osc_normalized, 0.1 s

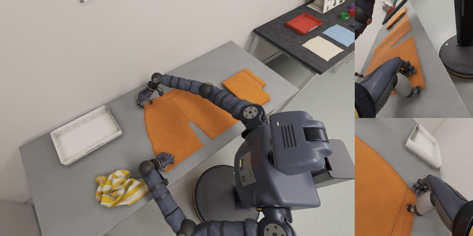R 643 -484 819, 0 0 -100, 87 49 0, 39, tips 15 20 124, 21 74 126, 4 74 125, -12 75 122, -27 77 109. L 468 -70 816, 0 -1 -100, 65 76 -1, 39, tips 15 -20 124, 21 -73 126, 4 -74 125, -12 -75 122, -27 -77 109. Base. Camera 399 212 1817, 2 -52 -86, -100 -5 0

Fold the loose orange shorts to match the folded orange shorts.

[0.000, 0.000, -0.004, 0.000, 0.000, 0.000, 0.19, 0.000, 0.000, 0.000, 0.000, 0.000, 0.000, 0.000, 0.000, 0.000, 0.000, 0.000, 0.000, 0.000, 0.000, 0.000, -0.001, -0.001, -0.013, 0.000, 0.000, 0.000, 0.19, 0.000, 0.000, 0.000, 0.000, 0.000, 0.000, 0.000, 0.000, 0.000, 0.000, 0.000, 0.000, 0.000, 0.000, 0.000, 0.000, 0.000, 0.000]
